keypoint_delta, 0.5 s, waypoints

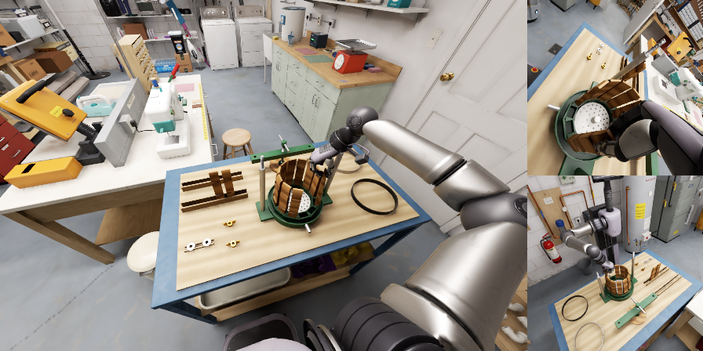R 187 427 399, 23 97 -5, -95 23 22, 6, tips 14 21 106, 17 39 102, 5 38 99, -8 34 56. Base. Head -16 47. Camera 1499, 0 73 68, 100 0 0

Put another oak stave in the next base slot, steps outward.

R504499498486505515495501506t500509498i500497499m499496497r500501500 B500501500
